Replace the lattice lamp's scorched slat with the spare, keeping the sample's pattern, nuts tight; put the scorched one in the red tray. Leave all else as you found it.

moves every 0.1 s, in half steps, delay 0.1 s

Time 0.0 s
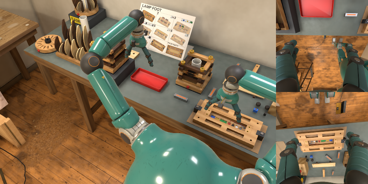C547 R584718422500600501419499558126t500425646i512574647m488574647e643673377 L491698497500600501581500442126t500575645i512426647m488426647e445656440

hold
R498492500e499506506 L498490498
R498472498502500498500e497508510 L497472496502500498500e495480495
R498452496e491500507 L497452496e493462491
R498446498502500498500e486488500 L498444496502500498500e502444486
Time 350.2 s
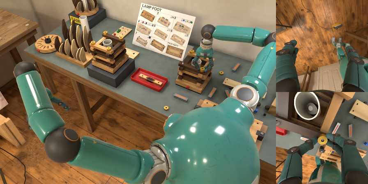C547 R578727509500600500599500483022t500479645i512519646m488519646e644665475 L402685398500600501585500553126t500575645i512426647m488426647e443638335

R500500500500496500500i500503500m500503500
R500500500500490500500i500501500
R500498500500462500500
R500498498500422500500
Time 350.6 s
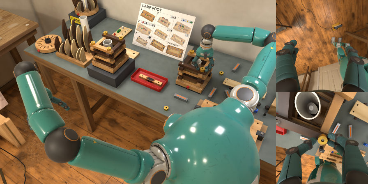C547 R578727509500600500599500487030t500476645i512523646m488523646e644665475 L402685398500600501585500553126t500575645i512426647m488426647e443638335

R500498498500396500500
R500498498498388502500e500498496
R502498498498388502500
R502498500500388500500
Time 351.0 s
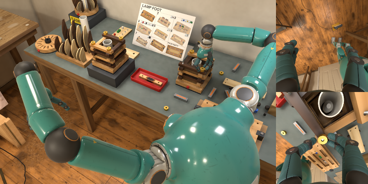C547 R578727509500600500585500553030t500476645i512523646m488523646e645665475 L402685398500600501585500553126t500575645i512426647m488426647e443638335

R502502500500388500500
R500500500500388500500
R500500500500388500500
R500500498498388500500e500498500
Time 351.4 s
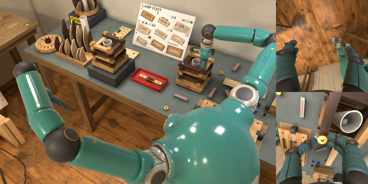C547 R578727509500600500518500598030t500476645i512523646m488523646e645666475 L402685398500600501585500553126t500575645i512426647m488426647e443637335

R502500500498388502500
R502498502500388502500
R502504500500388500500
R500500500500388500500
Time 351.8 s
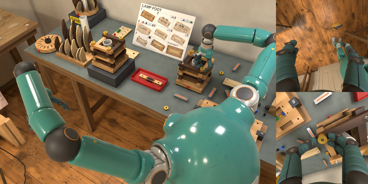C547 R579727509500600500439500579030t500476645i512523646m488523646e645666475 L402685398500600501585500553126t500575645i512426647m488426647e443637336

R500500502498388500500e500498502
R500500502498388500500
R500498502500388502500
R500500500500388502500
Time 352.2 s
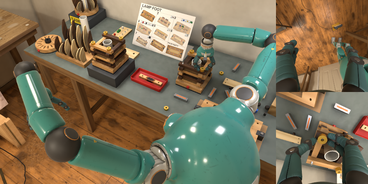C547 R579727509500600500400500508030t500476645i512523646m488523646e645666475 L402685398500600501585500553126t500575645i512426647m488426647e443637335

R500500500500388500500
R500500502500388500500e498496502
R500500502500388500500
R498500502500388500500
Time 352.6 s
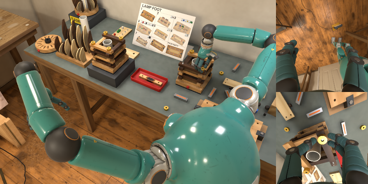C547 R579727509500600500428500431030t500476645i512523646m488523646e645667475 L402685398500600501585500553126t500575645i512426647m488426647e443637335

R498502500498388500500
R498502500498388500500
R498502500500388502500
R498502500500388502500e502496500
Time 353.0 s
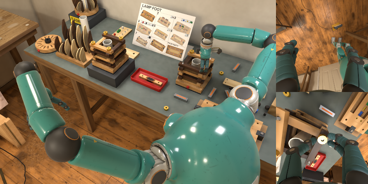C547 R578727509500600500503500400030t500476645i512523646m488523646e645668475 L402685398500600501585500553126t500575645i512426647m488426647e443637336

R500502500500414500500t500508500i500491500m500491500
R500500500500452500500t500511500i500489500m500488500
Rt500508500i500492500m500492500
R500500500500500500500t500504498i500497498m500497498
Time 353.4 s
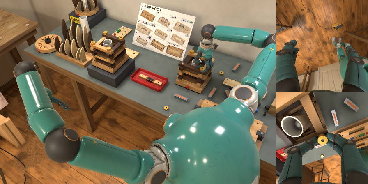C547 R578727509500600500560500420019t500482645i512518647m488517647e645667475 L402685398500600501585500553126t500575645i512426647m488426647e443637335

R500502500500534500500t500510495i500493496m500493496
R500502500500578500500t500514493i500489495m500490495
R502500500500604500500
R502500500500612498500t500516494i500487496m500488496
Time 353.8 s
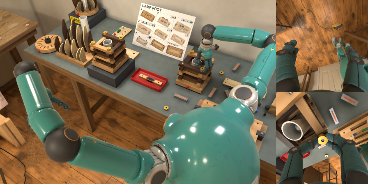C547 R578728509500600500537500407017t500483645i512517646m488516646e645668475 L402685398500600501585500553126t500575645i512426647m488426647e443637335

R502498498500614498500
R500498498500616498500t500516493m500487495e502492500
R500500498502616500500t500517492i500487495
R500500498502614500500
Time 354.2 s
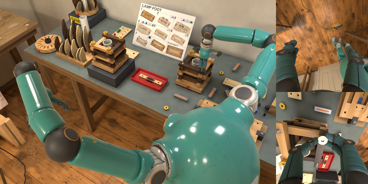C547 R579728509500600500455500411016t500483645i512516646m488516646e645667475 L402685398500600501585500553126t500575645i512426647m488426647e443637335

R500500498500614500500t500518492
R500500498500614500500i500487495
R500500498500616498500
R500500498500616498500e500492502
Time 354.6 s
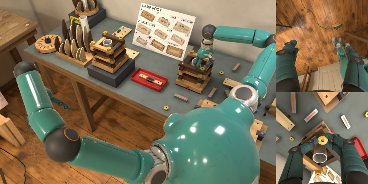C547 R579728509500600500403500475016t500483645i512516646m488515646e645667475 L402685398500600501585500553126t500575645i512426647m488426647e443637335

R498500498500616500500
R498500500502614500500
R498500500500614500500
R498500500500616498500
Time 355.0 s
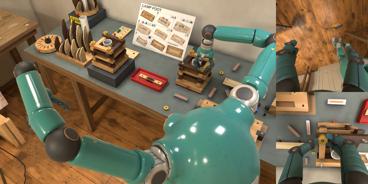C547 R579728509500600500418500557016t500483645i512516646m488515646e645666475 L402685398500600501585500553126t500575645i512426647m488426647e443637335

R498500500500616498500
R498500500502614500500e500494500
R498500500502616500500
R498500502500616500500
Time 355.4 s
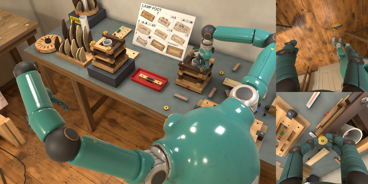C547 R579728508500600500489500599015t500483645i512516646m488516646e645666475 L402685398500600501585500553126t500575645i512426647m488426647e443637335

R500500502500586500500
R500500500500540500500
hold
hold
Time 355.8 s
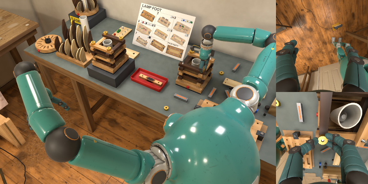C547 R578728508500600500547500588016t500483645i512516646m488516646e645666475 L402685398500600501585500553126t500575645i512426647m488426647e443637335

R500498502500548498500
R500498502500590498500e496492502
R500498502500568500500 Le498506500
R500498500500526500500e498496496
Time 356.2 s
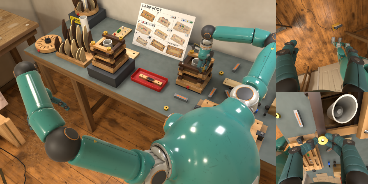C547 R578728509500600500572500569016t500483645i512516646m488516646e645665475 L402685398500600501585500553126t500575645i512426647m488426647e443637335

hold
hold
hold
R502500500500536500500
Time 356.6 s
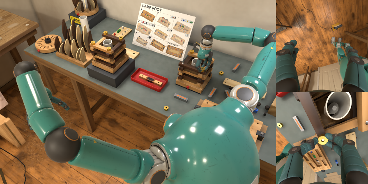C547 R578728509500600500580500560016t500483645i512516646m488516646e644665475 L402685398500600501585500553126t500575645i512426647m488426647e443637335

R500500502500572500500
R502498502500584500500
R502498500500580500500
R502500500500552500500
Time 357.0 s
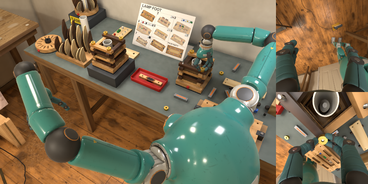C547 R578728509500600500597500524016t500483645i512516646m488516646e644665475 L402685398500600501585500553126t500575645i512426647m488426647e443637335

R500500500500520498500
hold
R502500500500502500500
hold
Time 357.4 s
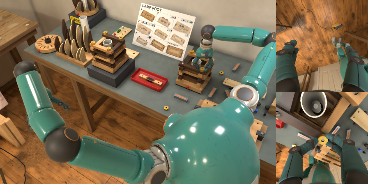C547 R578728509500600500600500502016t500483645i512516646m488516646e644665475 L402685398500600501585500553126t500575645i512426647m488426647e443637335

Rt500514494i500491497m500489497
Rt500505498i500497499m500496499
R500498500t500499500i500501500m500501500
Rt500498500i500502500m500502500
Rt500497500i500503500m500503500
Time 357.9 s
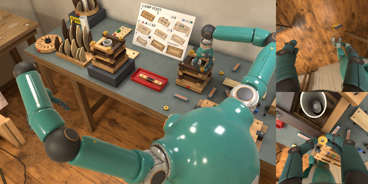C547 R578727509500600500600500501020t500481645i512518646m488518647e644665475 L402685398500600501585500553126t500575645i512426647m488426647e443637336

Rt500497500i500504500m500504500
Rt500493500i500508500m500507500
R500500500
hold
Rm500502500
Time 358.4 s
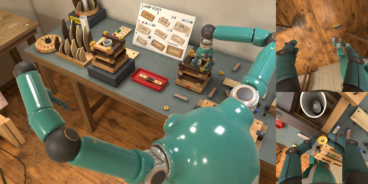C547 R578727509500600500600500501033t500474645i512524646m488524647e644665475 L402685398500600501585500553126t500575645i512426647m488426647e443637335

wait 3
R500498500
R500494500
R500476500
R500458500
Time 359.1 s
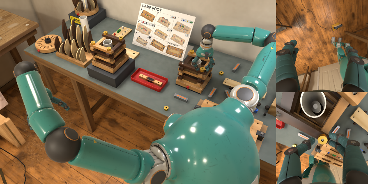C547 R578727509500600500600500501036t500473645i512526646m488526647e644665475 L402685398500600501585500553126t500575645i512426647m488426647e443637335

R495452495500498500500
R485456490500492500500
R461468473500474500500
R435482456500454500500e461484524
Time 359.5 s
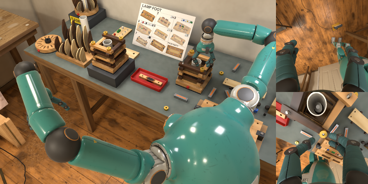C547 R577718508500600500600500503036t500473645i512526646m488526647e644663475 L402685398500600501585500553126t500575645i512426647m488426647e443637335

R420492446500436500500e448484528
R414498443500426500500e440484529
R414502441498422500500e434492532
R412498441498420500500e426492531
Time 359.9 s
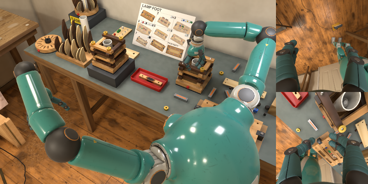C547 R561715497500600501589500546036t500473645i512526646m488526647e633660480 L402686398500600501585500553126t500575645i512426647m488426647e443638336

R412502441498420500500
R412502441500420502500
R414508441500420502500
R420520444498420502500
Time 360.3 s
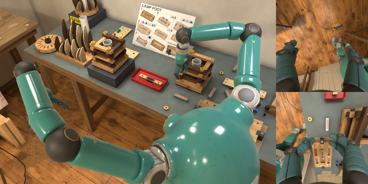C547 R542715484500600500547499588036t500473645i512526646m488526647e616659486 L402685398500600501585500553126t500575645i512426647m488426647e443638335

R435548456498420500500e427520517
R453574468500420500500e444532515
R476592483500420502500
R493602495498422502500
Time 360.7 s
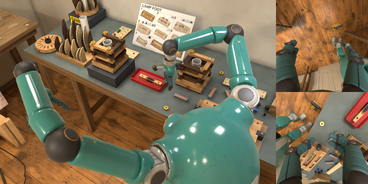C547 R527725474501600501488500599036t500473645i512526646m488526647e600663490 L402685398500600501585500553126t500575645i512426647m488426647e443637335

R500606500498420502500
R502602500500422502500
R500592498500432500500e491548509
R500578498500448500500e489538505
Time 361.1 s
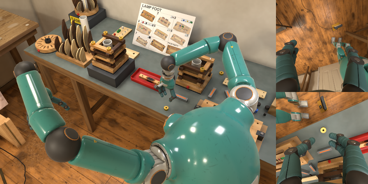C547 R526747473500600500435500576036t500473645i512526646m488526647e597677494 L402685398500600501585500553126t500575645i512426647m488426647e443637336

R500556500500468500500e496528503
R502536500500486502500
R502518502
hold
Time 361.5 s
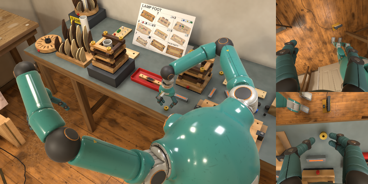C547 R526760473500600500417500556036t500473645i512526646m488526647e595683494 L402685398500600501585500553126t500575645i512426647m488426647e443637335

hold
hold
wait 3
R500514502
R499526506
